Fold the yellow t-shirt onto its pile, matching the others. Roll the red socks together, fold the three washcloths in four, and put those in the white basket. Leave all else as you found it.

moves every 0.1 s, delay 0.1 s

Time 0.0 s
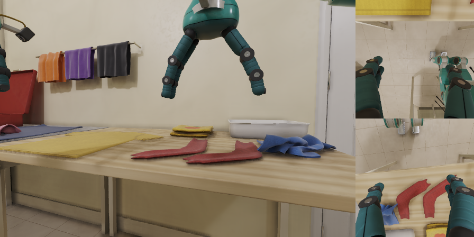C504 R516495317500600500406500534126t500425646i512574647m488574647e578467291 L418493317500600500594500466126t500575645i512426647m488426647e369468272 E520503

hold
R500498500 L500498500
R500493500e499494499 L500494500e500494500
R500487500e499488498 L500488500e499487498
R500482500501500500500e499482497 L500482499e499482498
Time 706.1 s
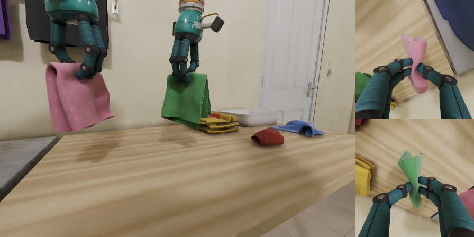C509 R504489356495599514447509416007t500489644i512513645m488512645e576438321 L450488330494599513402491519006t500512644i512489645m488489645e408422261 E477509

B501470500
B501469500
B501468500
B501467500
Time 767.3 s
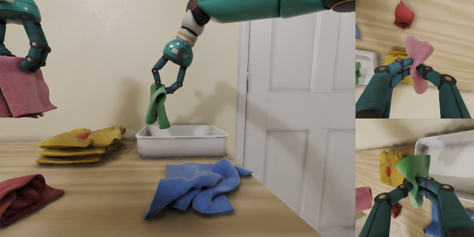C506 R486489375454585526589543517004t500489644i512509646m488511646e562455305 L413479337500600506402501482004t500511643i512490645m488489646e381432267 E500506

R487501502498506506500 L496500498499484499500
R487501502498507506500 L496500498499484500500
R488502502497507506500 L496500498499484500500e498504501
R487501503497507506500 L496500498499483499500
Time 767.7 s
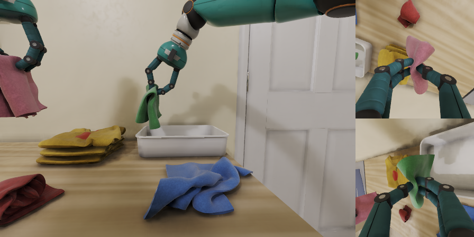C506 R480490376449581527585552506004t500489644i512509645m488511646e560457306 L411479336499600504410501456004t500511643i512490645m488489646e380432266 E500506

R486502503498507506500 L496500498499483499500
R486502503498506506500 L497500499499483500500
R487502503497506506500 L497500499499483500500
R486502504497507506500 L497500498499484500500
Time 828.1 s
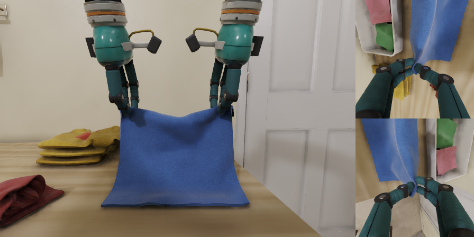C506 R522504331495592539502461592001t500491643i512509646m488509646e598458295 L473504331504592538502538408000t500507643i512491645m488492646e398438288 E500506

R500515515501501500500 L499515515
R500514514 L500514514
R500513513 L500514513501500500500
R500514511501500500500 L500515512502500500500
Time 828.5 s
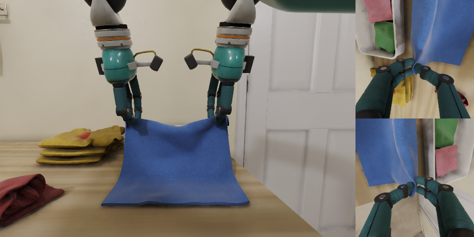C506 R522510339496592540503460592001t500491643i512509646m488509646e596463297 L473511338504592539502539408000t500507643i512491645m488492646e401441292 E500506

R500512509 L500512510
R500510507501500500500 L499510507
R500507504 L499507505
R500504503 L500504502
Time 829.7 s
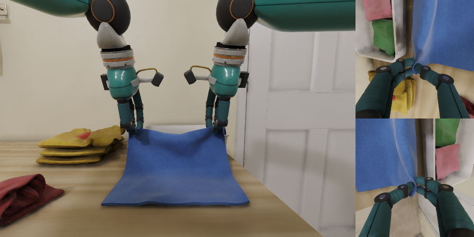C506 R522515342496591541502459591001t500491643i512509646m488509646e596466297 L472516342505592540502540408000t500507643i512491645m488492645e402444293 E500506

R500502499501500500500 L500501499501500500500
R500504498 L500503498502500500500
R501507496502500501500 L500506496502500500500
R501509495503500501500 L500508494503500499500
R501510492503500500500 L500509492504500499500
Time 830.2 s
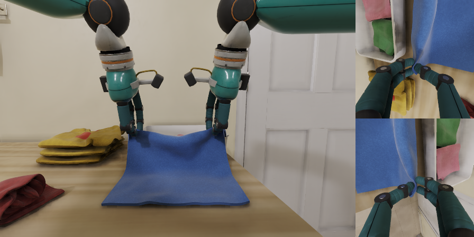C506 R522517341495590543503457590001t500491643i512509646m488509646e597468296 L473518341505590543502542409000t500507643i512491645m488492645e401445293 E500506

R500509489504500500500e503501498 L499508490504500500500
R500508487504501500500 L499507487504500500500
R500505486504501501500 L500505485504500500500
R500505485504500500500m500488495 L500505484504499500500
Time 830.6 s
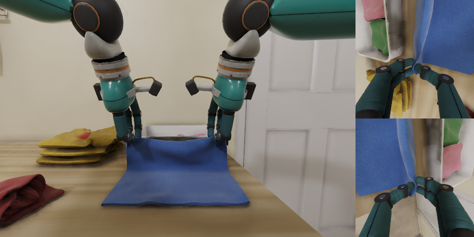C506 R522521337495588548503452588001t500491643i512509646m488509646e598468296 L472521337505588547502547412000t500507643i512491645m488492646e400446293 E500506

R500505484504500500500 L501505484504499500500e499499500
R500507484503500500500 L501507485504500500500i500511495
R500508485503500500500 L500508486503500500500
R500510486503500500500 L500511486502500500500
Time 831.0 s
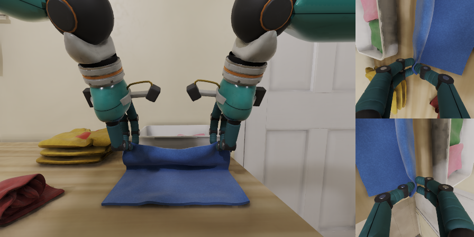C506 R522523330495585553503448585001t500491643i512509646m488509646e600470295 L473523330505585553503553415000t500507643i512491645m488492646e399447293 E500506

R500513487502501500500 L500512486502500500500
R500514487502501500500 L500514486502500500500
R500515487502500500500 L500515487502500500500
R500515488 L500516488
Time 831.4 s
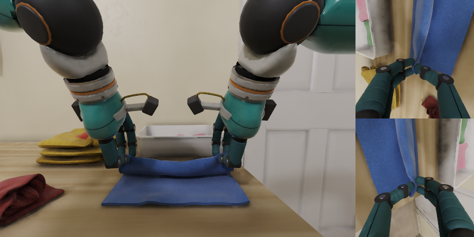C506 R522528324495583556504444583001t500491643i512509646m488509646e599474295 L472528324506583556503556417000t500507643i512491645m488492646e400451295 E500506

R500515490 L500515490
R500511493e498505500 L500511493e504506504
R500508496e499502500 L500507495e504502503
R500504498 L500504498
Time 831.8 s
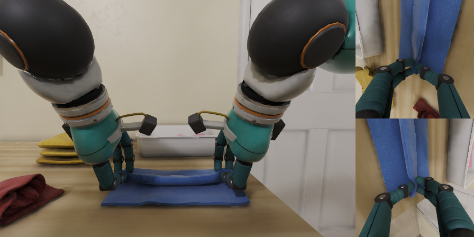C506 R522534319495582557504444582001t500491643i512509646m488509646e599478295 L472534320506582557503557418000t500507643i512491645m488492646e402455297 E500506

L500502499500500500500
hold
hold
Li500511496
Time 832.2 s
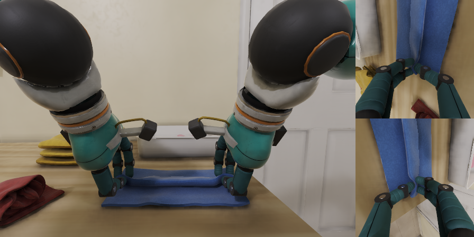C506 R522536319495582556504444583001t500491643i512509646m488509646e599479295 L472535319506582557503557418000t500507643i512491645m488492646e402456297 E500506

R500500500500500501500t500508496i500492496m500492496 L500500500500500499500t500493497i500507497m500506497
R500499499t500499500i500500499m500500499 Lt500503501i500499500m500498500
R500499498t500493502i500505500m500505500 L500499498t500508502i500495501m500494501
R501499497499500500500t500490502i500508500m500508500 L499498496498500500500t500512502i500491501m500491501
R502498495498500500500t500491502 L498498495i500494501m500493501
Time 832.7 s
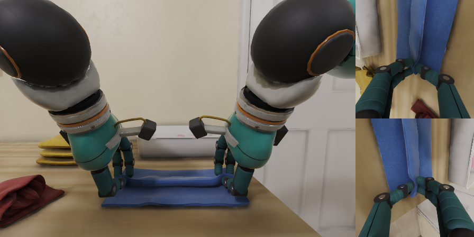C506 R522535318494582556504444583004t500490644i512511646m488511646e599479295 L473535318506582557504557418002t500509644i512490646m488490646e402456297 E500506

R503498493497500500500t500494501i500506501m500506501 L497498493497500500500i500494500m500494500
R504498491496500500500t500496500i500505500m500505500 L496498491496500500500t500504500i500496500m500496500
R506497488494499499500i500503500m500503500 L494497489494500500500t500503500i500496500m500497500
R508495487493499499500t500496500i500504500m500504500 L491495487493500500500t500504500i500496500m500496500
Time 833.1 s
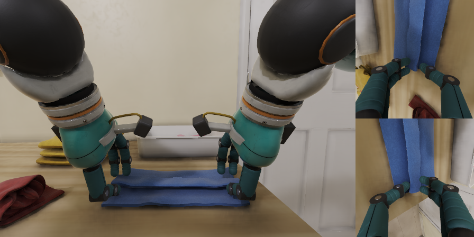C506 R524534315494585552504448586022t500480645i512519646m488519647e601477294 L471534315506585552504552414021t500520645i512482647m488482646e399454295 E500506

R510492487492499500500t500496500i500504500m500504500 L490492487492501500500t500504500i500496500m500496500
R511489487491499500500t500496500i500504500m500504500 L490489488491501501500t500504500i500496500m500496500
R512485489491500499500t500495500i500505500m500505500 L489485489490501501500t500505500i500495500m500495500
R511482490491500499500 L489481490491500500500i500496500
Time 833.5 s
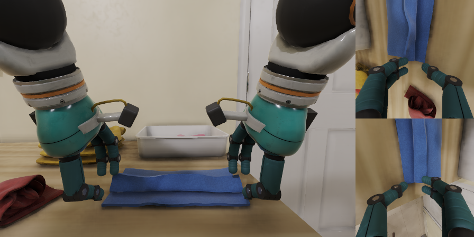C506 R527531309494590542503458591029t500476645i512523646m488523647e605474291 L467531310506590542503542409028t500524645i512478647m488478647e394450291 E500506

R509479492491499500500t500495500i500505500m500505500 L490479492492500500500t500505500i500494500m500494500e487482482
R507479494493499500500e508480492 L493480494493501500500t500504500
R504487497496500500500 L497487497
R501496499 L499496499498500500500
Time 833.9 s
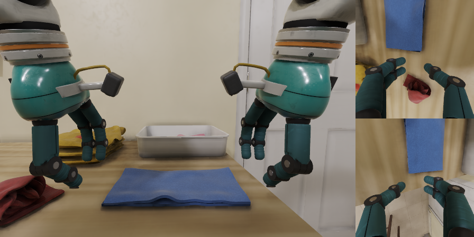C506 R531522305494595531502469595039t500471645i512528646m488528647e610465287 L463522306506595531502531405039t500529645i512472647m488472647e388443283 E500506

hold
hold
R499500501500501500500 L499499500t500501500m500499500
R498499502499503500500t500499500i500501500m500501500 L498498500t500502500i500498500m500498500
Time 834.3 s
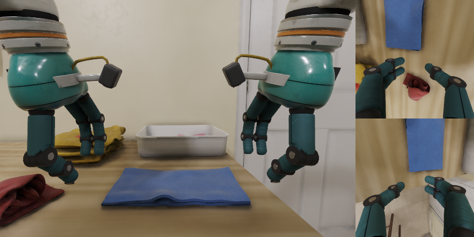C506 R532521305494595530502470595041t500470645i512529646m488529647e610464287 L462521305506595529502529404042t500530645i512471647m488471647e388442282 E500506

R497498503498505501500 L497497500499501501500
R495498504498507502500t500498500i500502500m500502500 L495497500499502501500t500504500i500496500m500496500
R493497506498510502500 L494495501498502501500i500496500
R491496507497512503500t500497500i500503500m500503500 L492494500498503501500t500504500i500496500m500496500
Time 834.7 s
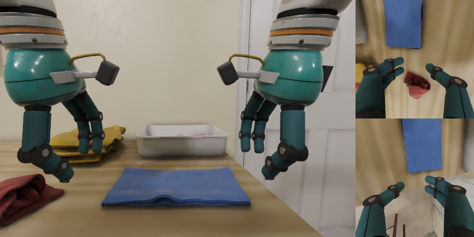C506 R530521306495596528509473596043t500469645i512529646m488529647e608464289 L461520305506596528500528404046t500532645i512469647m488469647e386442281 E500506

R489496508496514503500t500498500i500502500 L491493501498503501500t500505500i500495500m500495500
R489497508496516503500t500497500i500503500m500503500 L490493501497503501500t500504500
R488497508496516504500 L489493501497504502500t500506500i500494500m500494500
R488497509496516504500t500497500i500503500m500503500 L489494501497504502500t500503500i500496500m500496500
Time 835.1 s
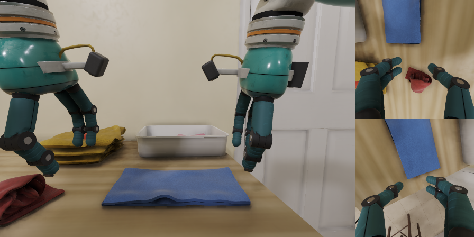C506 R525519310496597523534480592049t500466645i512532646m488532647e602465294 L457517306505597524494524403057t500538645i512464647m488464647e382441276 E500506

R488498509495516504500t500498500m500502500 L490494501497504501500t500507500i500493500m500493500
R488499508495516503500t500497500i500503500m500503500 L490494500497504501500t500503500i500496500m500496500
R488499507496516503500t500498500 L489495501497503502500t500508500i500492500m500492500
R488500507496516503500t500497500i500503500m500503500 L489496501497503502500t500504500i500496500m500496500
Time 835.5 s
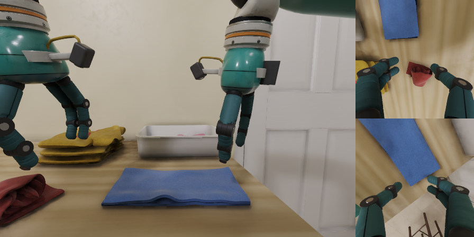C506 R521518313496598518554487583053t500464645i512534646m488534647e597466296 L453514306505598520489520403068t500543645i512458647m488458647e380442273 E500506

R487500508496516503500t500498500 L490497501497504502500t500508500i500492500m500492500
R486500507497517502500t500497500i500503500m500503500 L490498501497504501500t500504500i500496500m500496500
R486501507497517501500t500498500e484497507 L489498502497504501500t500508500i500492500m500492500
R486502507497517500500t500498500i500503500m500503500e484498507 L488498502497504501500t500503500i500497500m500497500
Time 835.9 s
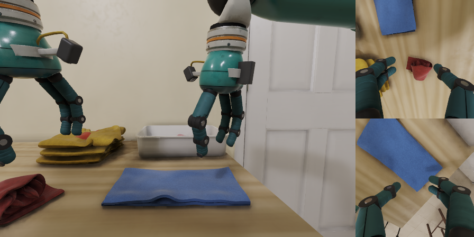C506 R514518317497599512576494565059t500461645i512538646m488537647e589466300 L447513306503599514482515403082t500550646i512451647m488451647e377442269 E500506

R486503507497517500500t500498500 L488499502497504501500t500508500i500492500m500492500
R486504507497516501500 L488499502497504501500t500502500i500497500m500497500
R486503507497516501500 L489498502497504501500t500508500i500491500m500491500
R486505506497517501500 L489498502496503501500t500502500i500498500m500498500
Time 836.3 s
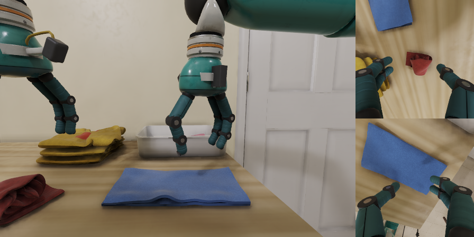C506 R509520320499600508588497547063t500459645i512540646m488540647e583467303 L443512307503599510477510403094t500556646i512445647m488445647e375443267 E500506

R487506506497517501500 L488499502496503502500t500509500i500491500m500491500
R488507505497516501500 L489499503497504501500t500503500i500498500m500498500
R489508505497515500500 L490499503497504501500t500509500i500491500m500491500
R490510504497514500500 L490500503497504501500t500502499i500498499m500498499
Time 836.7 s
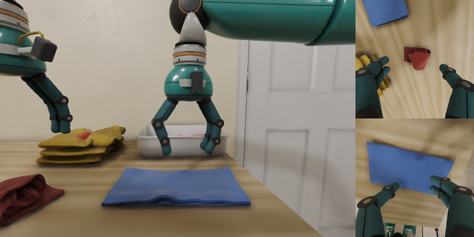C506 R503522322499600504597500523064t500459645i512540646m488540646e577469305 L438512308501600505471505404108t500563646i512438647m488438647e374444266 E500506

R492516503498511500500 L491500502497504501500t500508499i500492499m500492499
R494521503499509500500 L493500502498503501500t500503500i500498500m500497500e501497499
R495521503499507500500 L495502502499503501500t500507500i500493500m500493500
R497517502500505500500 L497503502500503500500t500501500i500499500m500499500
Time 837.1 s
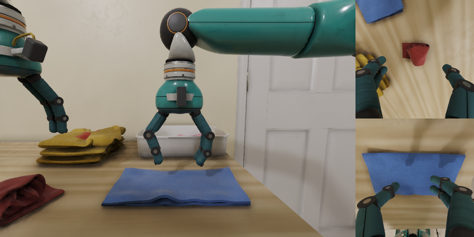C506 R500529324500600500600500505064t500459645i512540646m488540646e572473306 L434512309500600500466500406121t500570645i512432647m488432647e374444265 E500506

R498512501500503500500 L497503501500502500500t500504500i500496500m500497500
R499508500500502500500 L498502500m500498500
R499504500
hold
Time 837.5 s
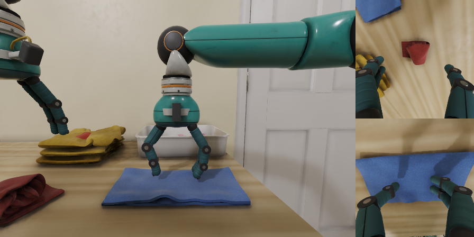C506 R498535324500600500600500499064t500459645i512540646m488540646e571477306 L433513309500600500463500407126t500574645i512427647m488427647e373444265 E500506

R500500500
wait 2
R500502500
R500503500
R500504500
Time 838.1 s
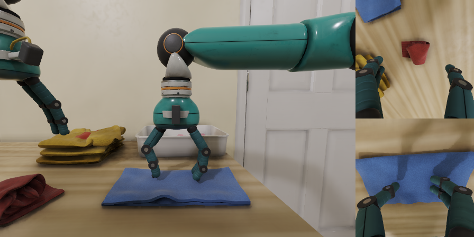C506 R498535324500600500600500500064t500459645i512540646m488540646e571477306 L433513309500600500463500407126t500575645i512427647m488427647e373444265 E500506

R500504500
R500504500
R500503500
R500503500
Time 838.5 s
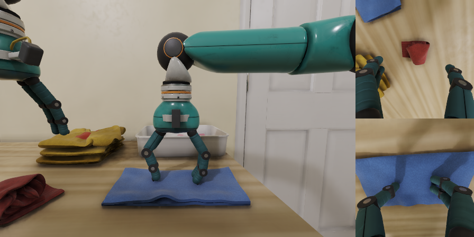C506 R498537324500600500600500500064t500459645i512540646m488540646e571478306 L433513309500600500463500407126t500575645i512427647m488427647e373444265 E500506

R500504500
R500504500
R500504500
R500505500
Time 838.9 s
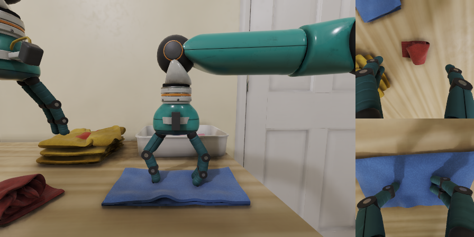C506 R498538324500600500600500500064t500459645i512540646m488540646e571479306 L433513309500600500463500407126t500575645i512427647m488427647e373444265 E500506

Rt500503500i500497500m500497500
R500503500t500507500i500495500m500495500
Rt500514498i500489499m500490499
R500504500t500519496i500485498m500485498 L500500501
Rt500517496i500485498m500485498
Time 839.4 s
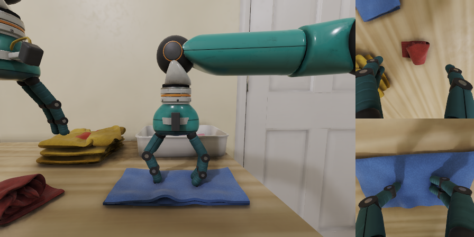C506 R498538324500600500600500499056t500464645i512537646m488537646e571479306 L433513309500600500463500407126t500575645i512427647m488427647e373444265 E500506

R500503500t500511498i500489499m500488499
Rt500504500i500494500m500493500
Rt500498502i500499501m500499501
Rt500492503i500505502m500505502
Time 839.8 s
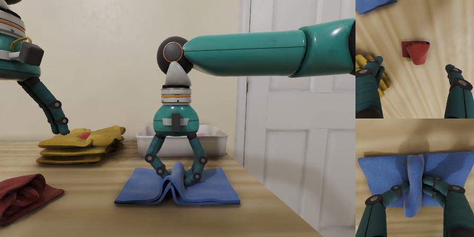C506 R498538324500600500600500500026t500480642i512523644m488523644e571479306 L433513310500600500463500407126t500575645i512427647m488427647e373444265 E500506

Rt500488503i500508502m500508502
Rt500488503i500508502m500509502
Rt500490502i500508502m500509502
Rt500492501i500508501m500508501
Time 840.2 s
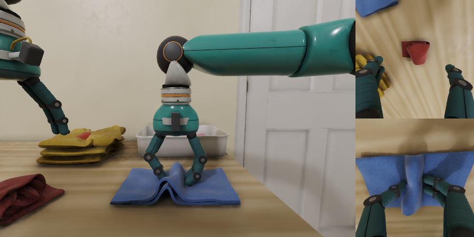C506 R498538324500600500600500500038t500471645i512527646m488527646e571479306 L433513310500600500463500407126t500575645i512427647m488427647e374444265 E500506

R501504499i500507501m500507501
Rt500498501i500503501m500503501
Rt500508499i500494500m500495500
R501504500t500515497i500489498m500489498
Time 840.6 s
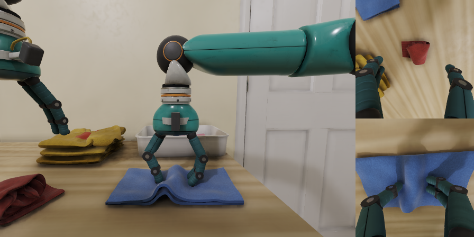C506 R498538324500600500600500500047t500466646i512531646m488531646e571479306 L433513310500600500463500407126t500575645i512427647m488427647e374444265 E500506

Rt500520495i500485497m500485497
Rt500517495i500486497m500486497
Rt500512497i500489498m500489498
Rt500504500i500494500m500494500
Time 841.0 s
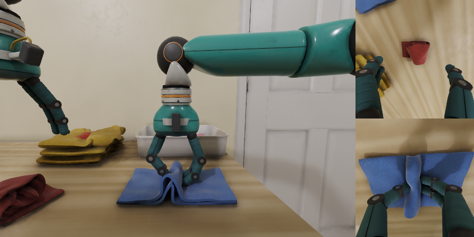C506 R498539324500600500600500500017t500484641i512518644m488518644e571479306 L433513310500600500463500407126t500575645i512427647m488427647e373444265 E500506

Rt500500502i500497501m500498501
R500503499t500498502i500498501m500499501
Ri500499501m500500501
Rt500499501
Rt500498501i500501501m500501501
Rt500495502i500503501m500504502
Rt500494502i500505501m500505502
Ri500505501m500506501
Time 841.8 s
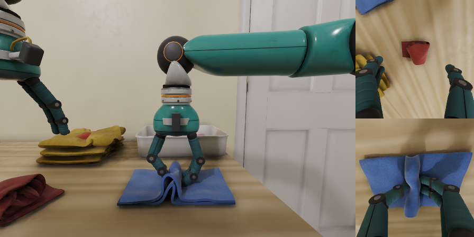C506 R498538324500600500600500500020t500481644i512518646m488518646e571479306 L433513310500600500463500407126t500575645i512427647m488427647e373444265 E500506

Rt500494501i500505501m500506501
Rt500498501i500502501m500502501
Rt500503499i500498500m500497500
Rt500510498i500493499m500493499
Rt500516495i500489497m500489497
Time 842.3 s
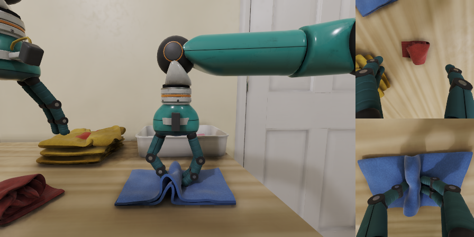C506 R498538324500600500600500500023t500479645i512519646m488519646e571479306 L433513310500600500463500407126t500575645i512427647m488427647e373444265 E500506

R500503500t500515495i500489497m500489497
R500503500t500513495i500489497m500489497
Rm500489497
Rt500512495i500489496
R500504499i500488496
Rm500489496
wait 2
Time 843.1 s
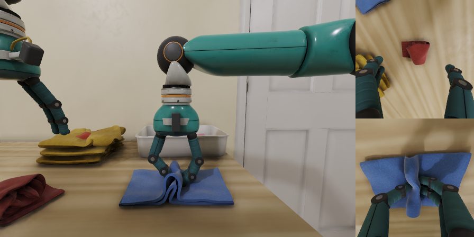C506 R498538324500600500600500499011t500487643i512516645m488514645e571479306 L433513310500600500463500407126t500575645i512427647m488427647e373444265 E500506

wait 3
R500503499
hold
hold
R500504500t500511496
hold
Ri500491497
Rm500490497
hold
R500500500
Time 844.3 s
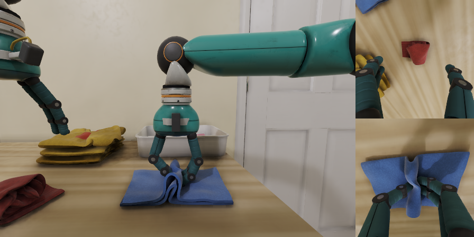C506 R498538324500600500600500499007t500489643i512513645m488512645e571479306 L433513310500600500463500407126t500575645i512427647m488427647e373444265 E500506

R500499500t500511495i500490497
R500499499m500490496
R500494499500499500500t500512495
R500489500500498501500m500490496
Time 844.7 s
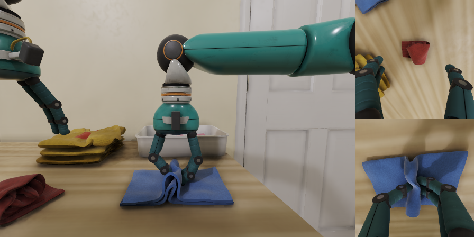C506 R498537324500600500600500500006t500489643i512512645m488512645e571479306 L433513310500600500463500407126t500575645i512427647m488427647e374444265 E500506

R500484501m500490496
R501480501501498501500i500490497
R500476501501497501500t500512495
R500473501501497501500i500490496m500489496
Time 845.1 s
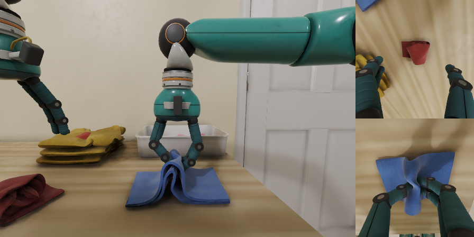C506 R498530324499600501600501503006t500489643i512511645m488511645e572476306 L433513310500600500463500407126t500575645i512427647m488427647e373444265 E500506

R500471502501497502500
R500470503501497503500t500513494i500490496
R500470505502497504500
R499469508503497505500
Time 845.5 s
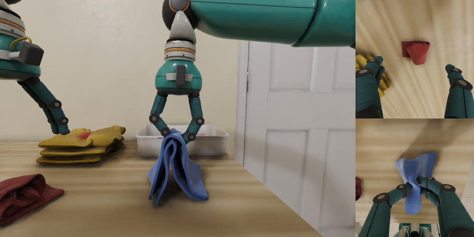C506 R498517326495600503600505507005t500489644i512511645m488511646e573470306 L433513310500600500463500407126t500575645i512427647m488427647e373444265 E500506

R497470512503498506500e505485498
R496472514503498506500
R496475516503498506500m500489496
R496479517503498506500
